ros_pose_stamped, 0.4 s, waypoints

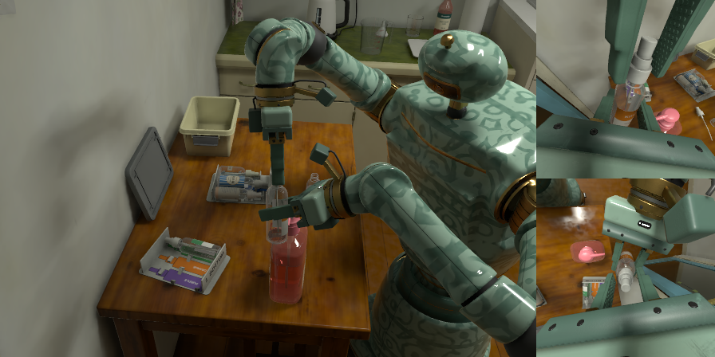R 575 23 1129, 10 30 -95, 40 86 32, 38. L 589 36 1062, 58 -64 -49, -81 -53 -26, 36. Base. Camera 883 604 1618, -36 -71 -60, -90 44 1
right_pose: {position: {x: 0.5747, y: 0.0225, z: 1.1294}, orientation: {x: 0.210, y: 0.964, z: 0.161, w: 0.014}}
right_gripper: {position: 0.0377}
left_pose: {position: {x: 0.5891, y: 0.0359, z: 1.0617}, orientation: {x: 0.727, y: -0.468, z: 0.485, w: 0.132}}
left_gripper: {position: 0.0364}
base: {forward: 0.0000, left: 0.0000, turn_left: 0.000}

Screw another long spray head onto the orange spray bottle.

right_pose: {position: {x: 0.5755, y: 0.0230, z: 1.1294}, orientation: {x: 0.154, y: 0.976, z: 0.150, w: 0.043}}
left_pose: {position: {x: 0.5892, y: 0.0359, z: 1.0617}, orientation: {x: 0.727, y: -0.468, z: 0.485, w: 0.131}}
left_gripper: {position: 0.0331}
